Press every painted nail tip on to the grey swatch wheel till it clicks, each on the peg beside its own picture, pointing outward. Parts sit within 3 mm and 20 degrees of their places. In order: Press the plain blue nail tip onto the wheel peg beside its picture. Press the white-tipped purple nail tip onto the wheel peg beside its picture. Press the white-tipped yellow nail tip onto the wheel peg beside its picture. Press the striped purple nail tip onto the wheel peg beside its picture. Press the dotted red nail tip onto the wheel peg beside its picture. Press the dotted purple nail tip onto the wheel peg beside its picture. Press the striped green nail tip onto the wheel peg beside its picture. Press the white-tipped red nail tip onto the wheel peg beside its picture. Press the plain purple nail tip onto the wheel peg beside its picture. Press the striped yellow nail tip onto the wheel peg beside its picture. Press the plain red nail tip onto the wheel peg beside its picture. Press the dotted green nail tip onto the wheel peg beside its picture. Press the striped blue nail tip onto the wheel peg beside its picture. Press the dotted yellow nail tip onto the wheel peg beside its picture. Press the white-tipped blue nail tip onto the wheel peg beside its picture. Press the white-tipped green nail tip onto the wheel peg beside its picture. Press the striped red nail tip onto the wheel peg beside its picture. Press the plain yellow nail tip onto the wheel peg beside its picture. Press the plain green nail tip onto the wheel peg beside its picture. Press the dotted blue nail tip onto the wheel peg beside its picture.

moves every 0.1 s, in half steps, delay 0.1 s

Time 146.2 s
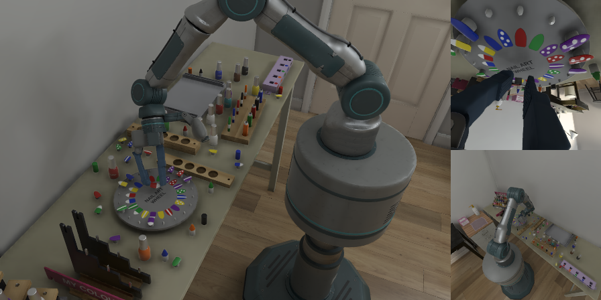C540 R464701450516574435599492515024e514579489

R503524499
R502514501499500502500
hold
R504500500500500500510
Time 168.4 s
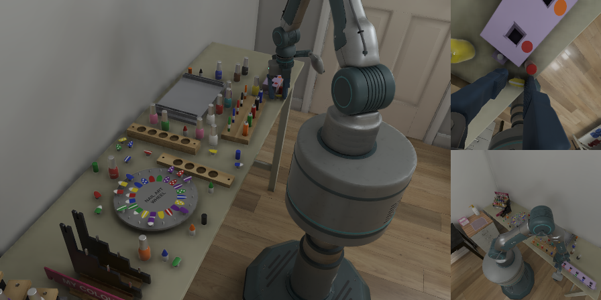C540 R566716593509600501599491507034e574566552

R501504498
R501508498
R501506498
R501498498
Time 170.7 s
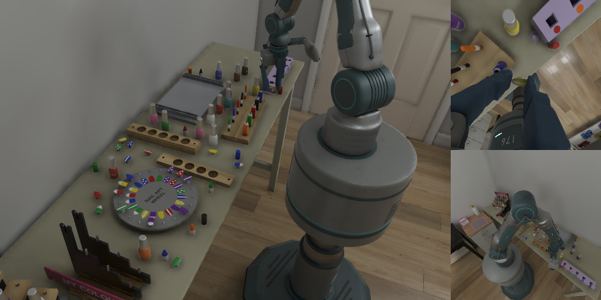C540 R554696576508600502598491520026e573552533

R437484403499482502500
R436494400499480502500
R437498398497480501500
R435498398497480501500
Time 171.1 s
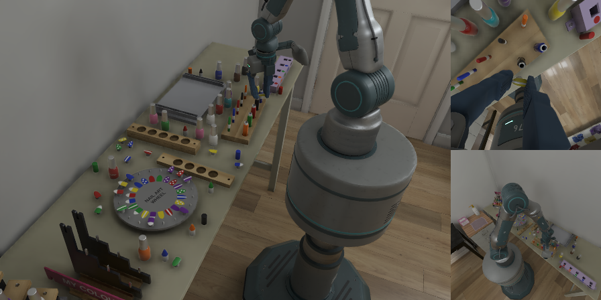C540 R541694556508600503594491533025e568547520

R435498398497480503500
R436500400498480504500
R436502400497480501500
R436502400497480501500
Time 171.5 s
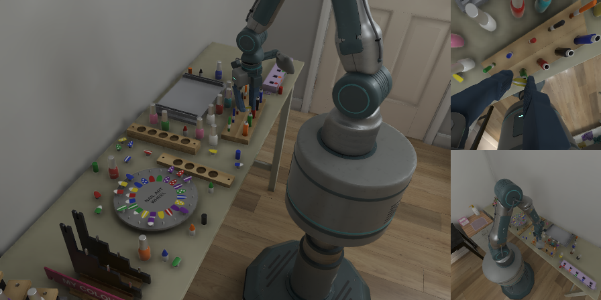C540 R528694536507600504589492546025e562546510

R434504399497480501500
R436506400498480504500
R436508400497480501500
R436508400497480501500
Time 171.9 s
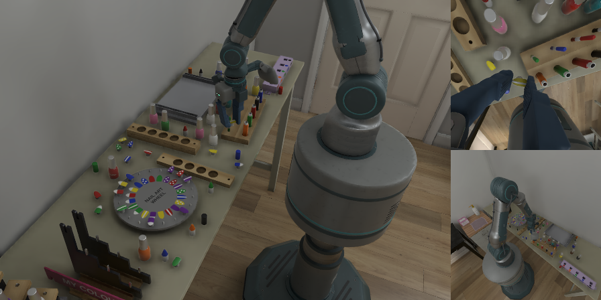C540 R514695516506600505581492558025e555546500

R434506399497478501500
R434506399497480501500
R436508400497480501500
R435508402497480501500
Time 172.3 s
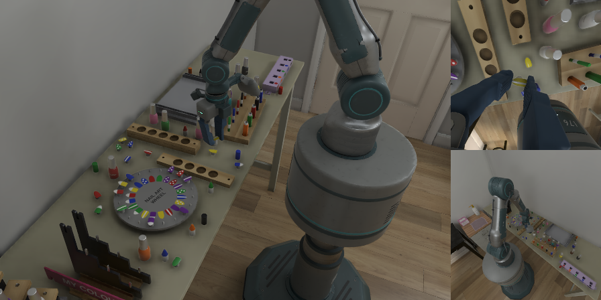C540 R501696495506600506572491569025e547549489

R436508400499480502500
R434506399499480502500
R436508400497480501500
R433506401497480501500
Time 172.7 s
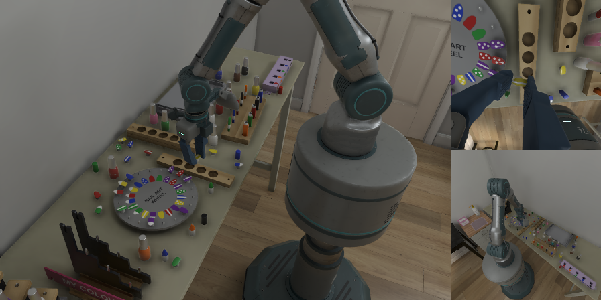C540 R486698473505600507560491580025e537556476

R435508402497480501500
R436506400499480502500
R436506400499480502500
R434506399500480500500
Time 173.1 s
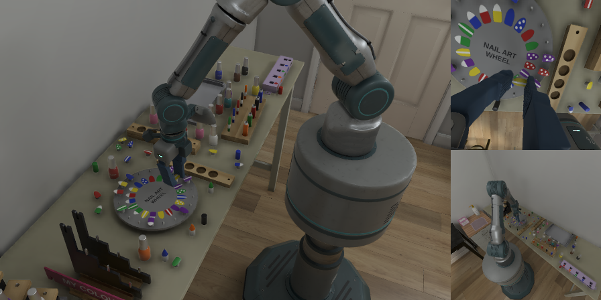C540 R474699455504600508549491587025e532561468

R436508400498480499500
R437508403497480501500
R440508409499480502500
R454510428499486502500
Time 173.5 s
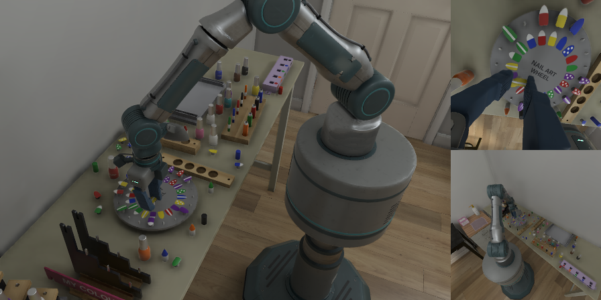C540 R460701434504600508536491593025e525571457

R471510452499490502500
R488506479
hold
hold
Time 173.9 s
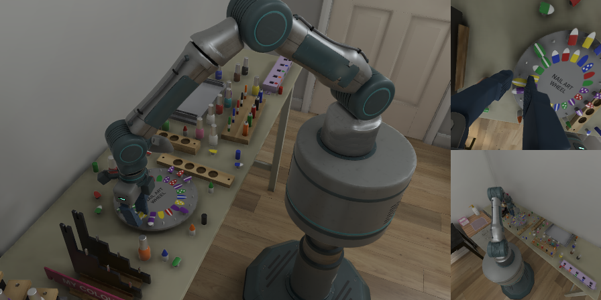C540 R455703426503600509530491595025e521579451

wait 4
R504496502
hold
hold
hold
R503504499500504500500
R503510499500508500500
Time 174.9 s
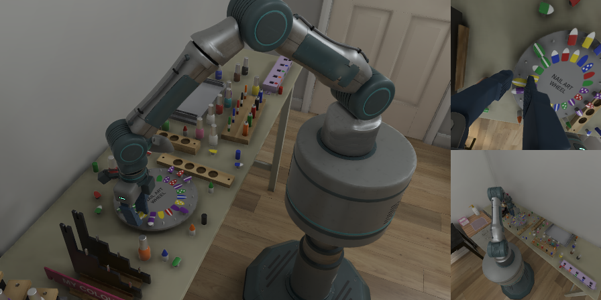C540 R455703426503600508531491595025e521579451

R502508501500508500500
hold
hold
hold
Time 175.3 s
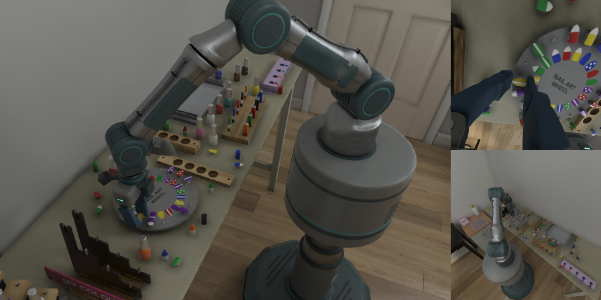C540 R455705426503600508535491593025e520580450

R503502499
R503508499
R502512501
R504512502
R505514502
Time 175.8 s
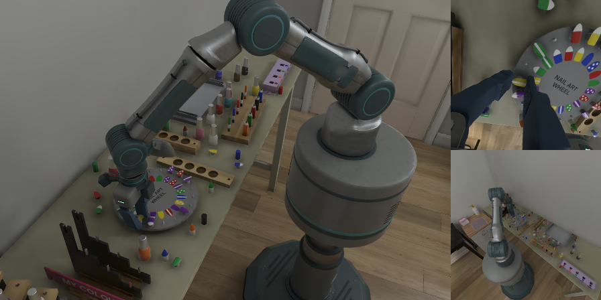C540 R455707426503600508535491593025e520581450

R506516501
R506514501
hold
hold
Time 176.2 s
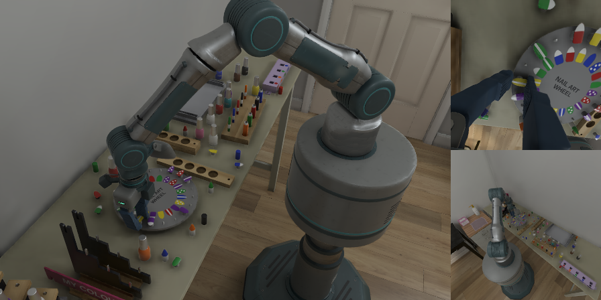C540 R455708426502600508535492593025e519581450

R506504501
R504498500501500498510
R504498500500500500509
hold
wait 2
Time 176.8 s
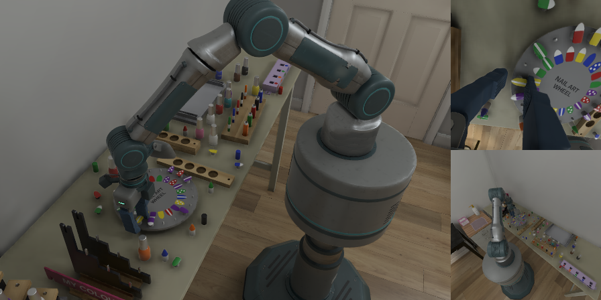C540 R455708426503600508535491593034e519581450

hold
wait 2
R504492502
R505486502
R505478504
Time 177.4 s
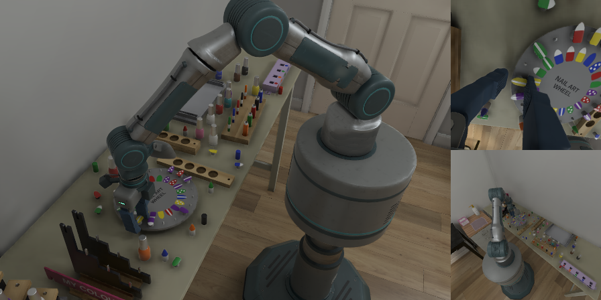C540 R455708426503600508535491593034e520581450

R500474504500502500500
R491474509500520500500
R481478518499544502500
R470486526498566504500
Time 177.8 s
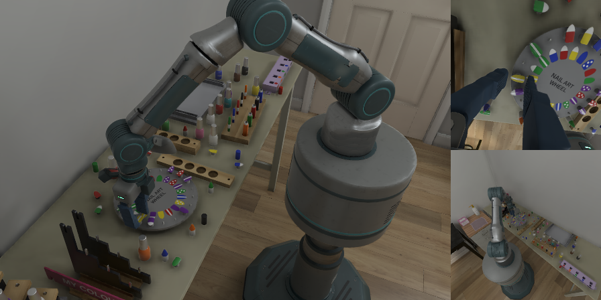C540 R454703427503600508539492592034e521579451

R466494531498578505500
R462498531497582503500
R460498530497584503500
R458498529497584503500
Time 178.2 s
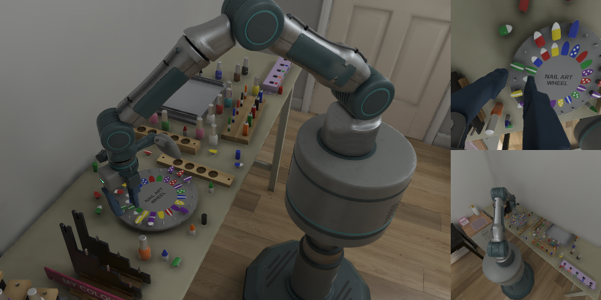C540 R447702433504600504580494560034e517581456

R458500529497584501500
R454498529498584499500
R453498527498584499500
R452498529500584500500
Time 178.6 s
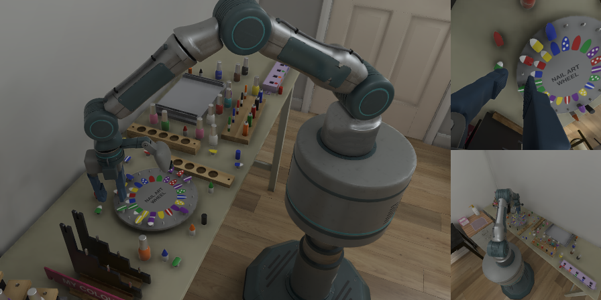C540 R438702439505600500600495504034e512587461

R452502529498584499500
R452514529499582497500
R453526527499576497500
R464532521499558497500
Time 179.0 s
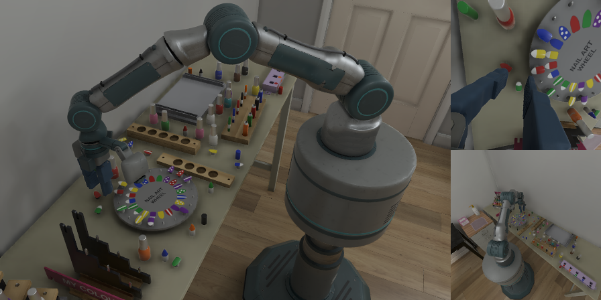C540 R427704445506600496584493447034e506595465

R479528512498536499500
R490516507499516502500
hold
hold
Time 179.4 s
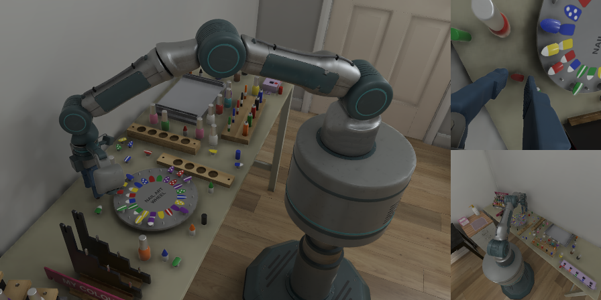C540 R421710448506600493565491424034e502604467

R504496500500500500500
hold
hold
R503514497
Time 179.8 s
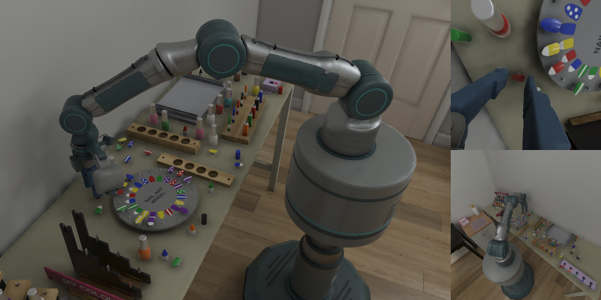C540 R421710448506600493564491424034e502604467

R503528497
R503528499
R501512503
R501500503
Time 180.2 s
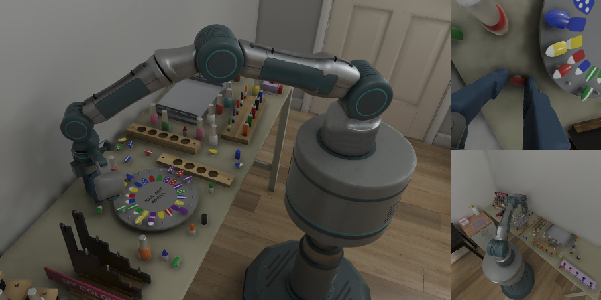C540 R421715447506600493564491424034e502607467

hold
R502496501500500500466
hold
hold
hold
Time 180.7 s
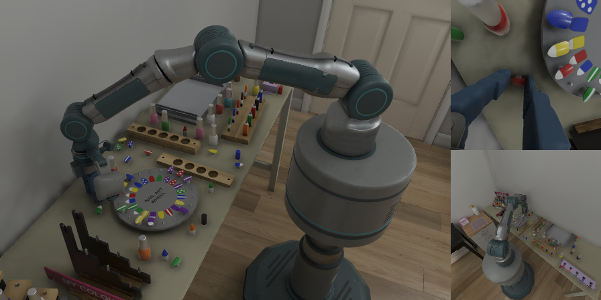C540 R421715448506600493564491424026e501608467

hold
hold
R516464507500504500500
R530432516500510500500
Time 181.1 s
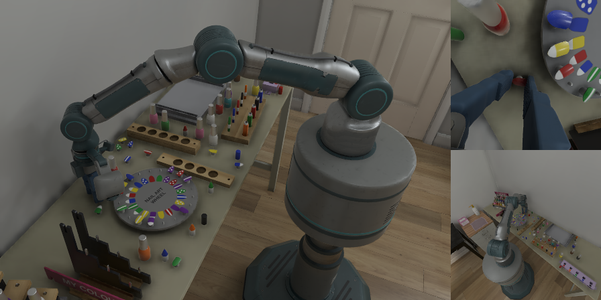C540 R421715448506600493564491424025e501608467

R552418530501518503500
R574438540500522500500
R588462549500526500500
R591482555501530498500
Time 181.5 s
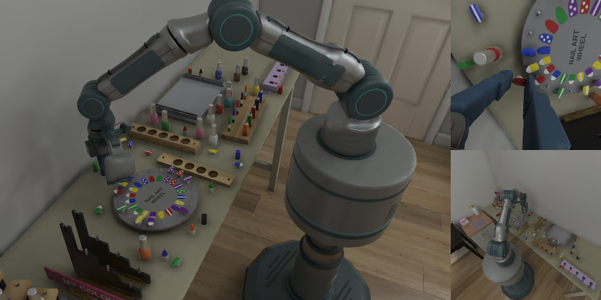C540 R432701454504600492554492416025e509589471

R593500556501530498500
R590508552501528498500
R571512541501522498500
R547510526501514498500
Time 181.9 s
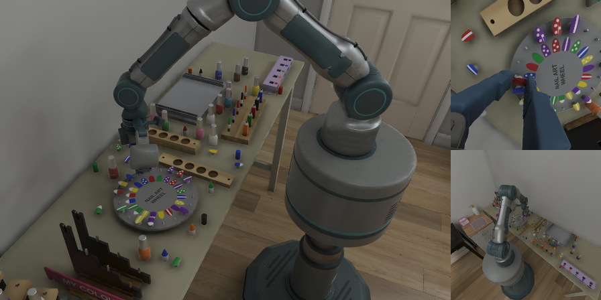C540 R450702465502600492535492407025e518574477

R523506513
R509502504500502500500
hold
hold
R498502504500512500500
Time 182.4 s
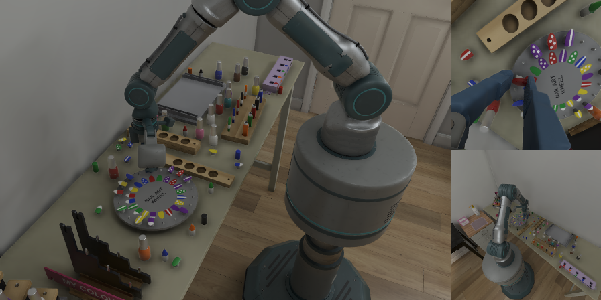C540 R454703468503600492531492405025e520571478

R493506506500524500500
R495504506500520500500
hold
R502496501
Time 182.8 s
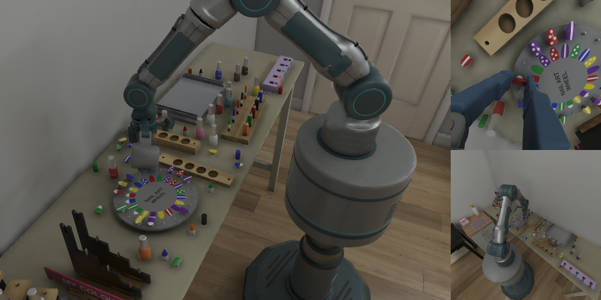C540 R453705469502600492520491402025e519573479

hold
hold
R503502499
R503508499
R504512500
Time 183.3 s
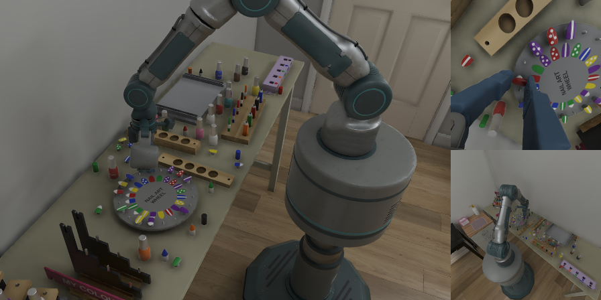C540 R453705469502600492520492402025e519573479

R504512502
R504512502
R504514500
R504512500
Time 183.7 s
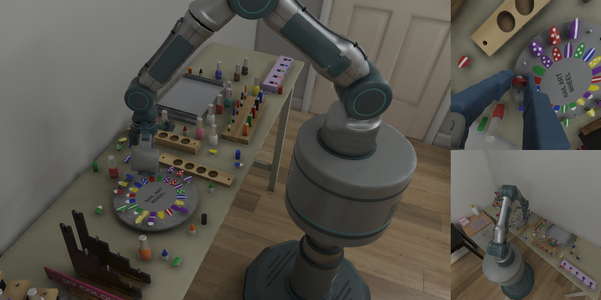C540 R453707469502600492520492402025e518574479

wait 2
R504502500
R503498499500500500510
R503496497500500500509
hold
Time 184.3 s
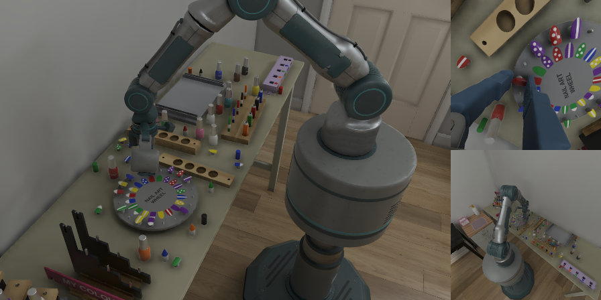C540 R453708469502600492520492402025e518574479

hold
hold
hold
R503492499
R503486497
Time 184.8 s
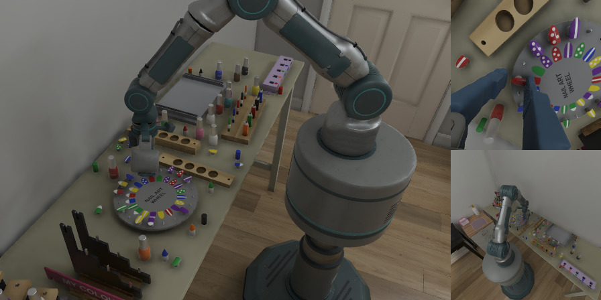C540 R453708468502600492520492402034e518574478

R503480497
R499476502499500502500
R482474520498496505500
R461476542493490510500
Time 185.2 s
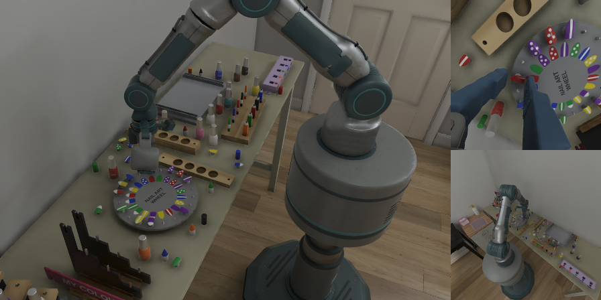C540 R453705468501600492520492402034e519572478

R441484561493484516500
R430494571491482520500
R424504575493482521500
R423510577492482523500
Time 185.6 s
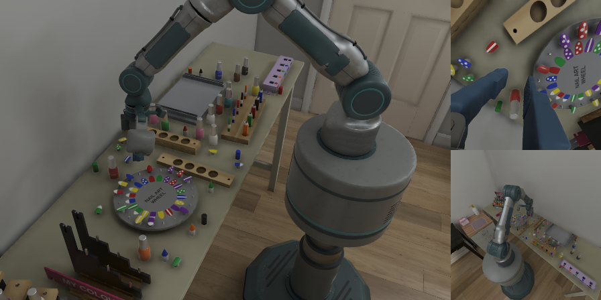C540 R442702479493599486530489405034e518574486

R426518574494482523500
R433522569494484522500
R450524552497488516500
R469520534499492513500
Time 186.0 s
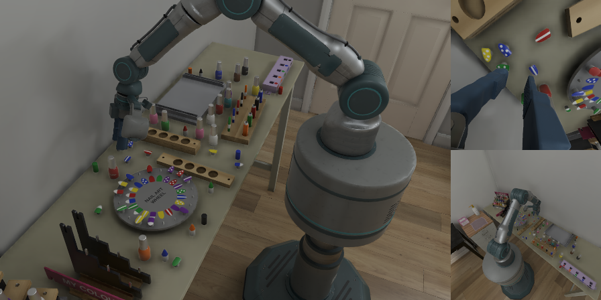C540 R426705494481596480544490411034e512583497

R487510514
R498500504
hold
hold
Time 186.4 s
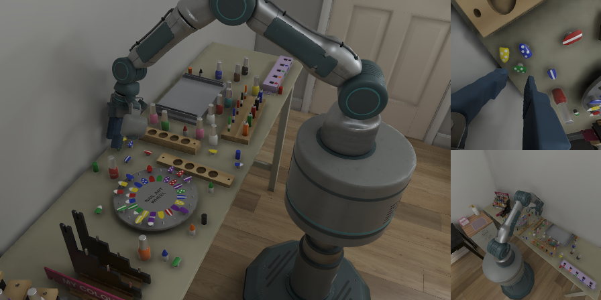C540 R422709499476595478547492412034e510587500

R503516499
R501532498
R502530501
R500512504
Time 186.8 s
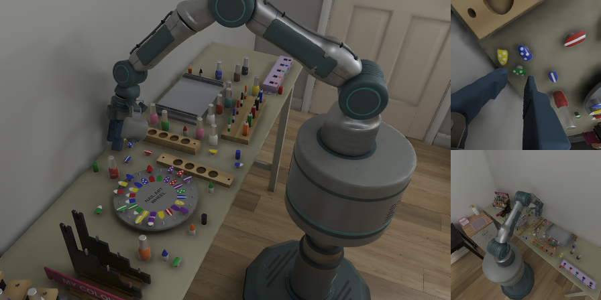C540 R422712498476595478547492412034e509589500

hold
R502498501
R502498501500502500466
hold
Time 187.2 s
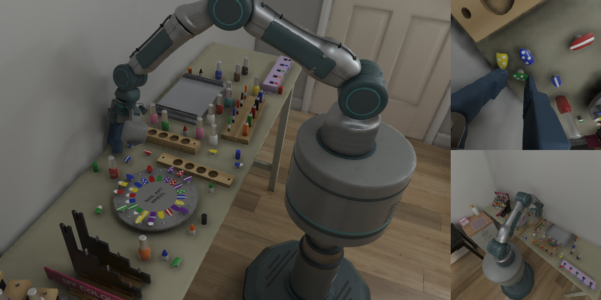C540 R422714499476595478547492412034e508590500

hold
R503496499
hold
hold
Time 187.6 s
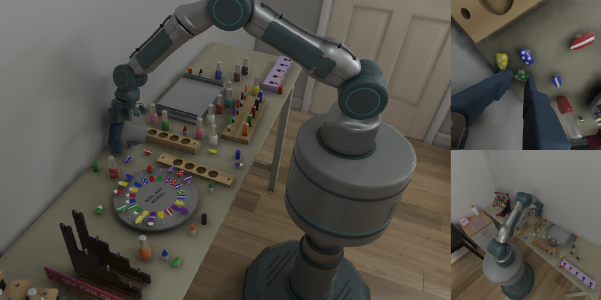C540 R422714499476595479546492412025e508590500

hold
R505464498500502500500
R512432492501506498500
R532422479502520496500
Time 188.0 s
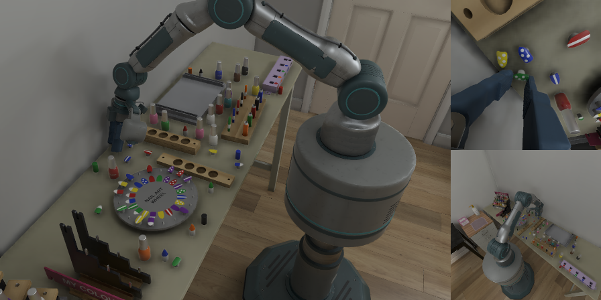C540 R422710499476595479545492411025e509589500

R552442462502534492500
R567460449502548492500
R575472442504556491500
R582478441503560493500
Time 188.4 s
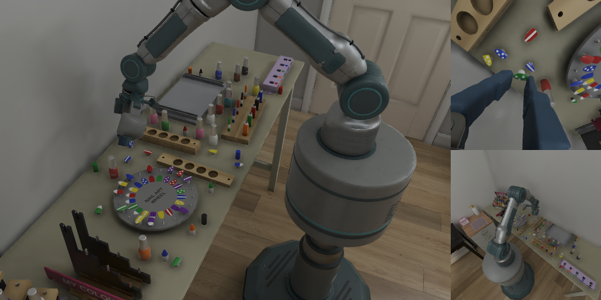C540 R432699490476596487520491402025e518575494

R582482441503560493500
R581486443502560495500
R581490443503560497500
R580496444504560502500
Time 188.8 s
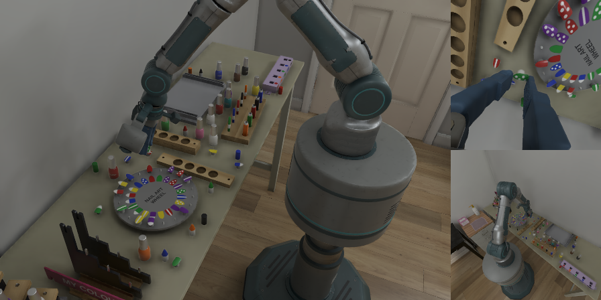C540 R449697478477597499477494403025e527564483

R580500446503560503500
R579506448503560503500
R576510449502558505500
R575514451504556506500
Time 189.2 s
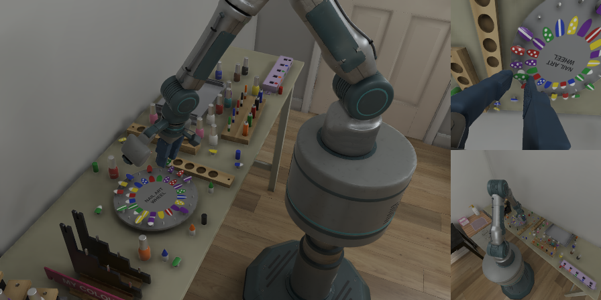C540 R465697467477597511440495420025e534558472

R577516452503556508500
R564516461503546508500
R545516474501532507500
R525512489501518503500
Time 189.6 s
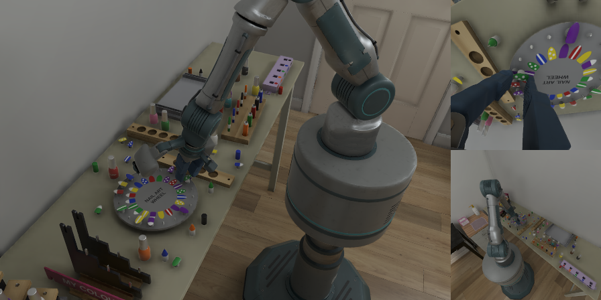C540 R478701458477595522417492445025e538558462

R512504497
hold
hold
R504502500499504502500
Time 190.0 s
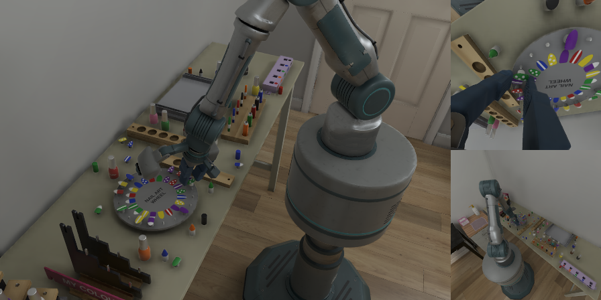C540 R480702457478595523414492450025e538558460

R509508500499508502500
R509506500500508500500
hold
hold
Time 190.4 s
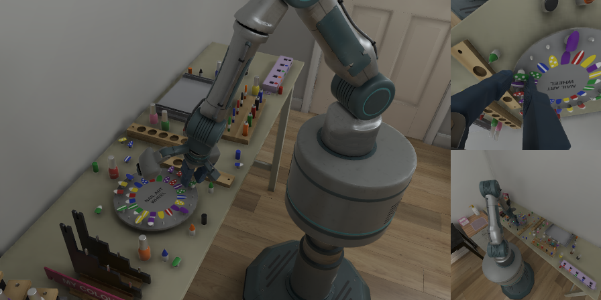C540 R481704457479595524412492453025e537559459

hold
R502504501
R502508501
R502512501
R504510500
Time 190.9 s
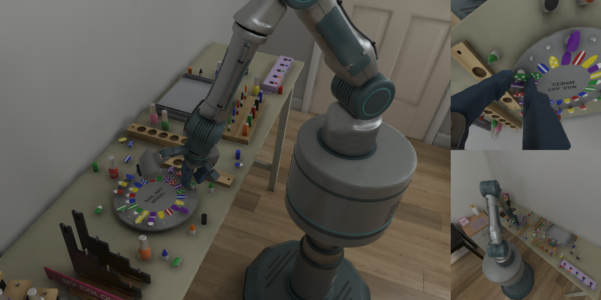C540 R481705457479595524412492454025e537560459

R504512500
R506512501
hold
hold
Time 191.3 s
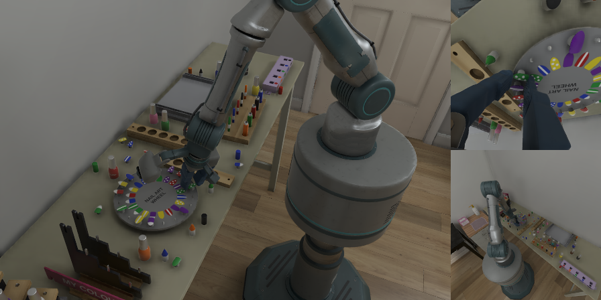C540 R481707457478595524412492453025e535561458

hold
R504500500
R503498499500500500510
R502496501500500500509
hold
